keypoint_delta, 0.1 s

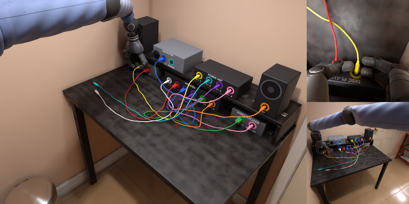R -82 741 1332, 12 99 4, -73 6 68, 18, tips 0 -21 159, 15 19 160, -15 19 160. Base. Camera 775, 1 60 80, 100 -1 0

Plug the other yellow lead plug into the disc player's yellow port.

R500500500504501497497501503t500501500i500501500m500501500 B500500500
